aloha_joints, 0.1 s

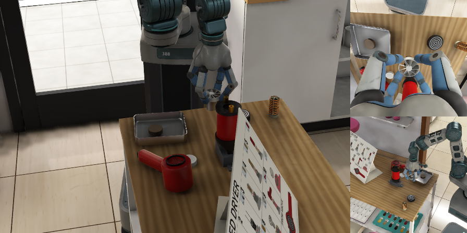R joints 10 -38 10 121 0 49 -31, 507 122 131, 0 0 -100, 51 86 0, 47, tips 0 -31 156, 33 0 157, 0 35 157, -34 0 157. Torso joints 587. Base. Camera 1844 56 901, -84 -2 -53, -1 100 -3
[0.168, -0.660, 0.170, 2.110, 0.007, 0.863, -0.547, 0.29, 0.000, -0.031, 0.156, 0.033, 0.000, 0.157, 0.000, 0.035, 0.157, -0.034, 0.000, 0.157, 0.587, 0.000, 0.000, 0.000]

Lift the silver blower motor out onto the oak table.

[0.168, -0.659, 0.282, 2.158, 0.005, 0.701, -0.545, 0.20, 0.000, -0.019, 0.152, 0.012, 0.000, 0.149, 0.000, 0.015, 0.149, -0.014, 0.000, 0.149, 0.587, 0.000, 0.000, 0.000]
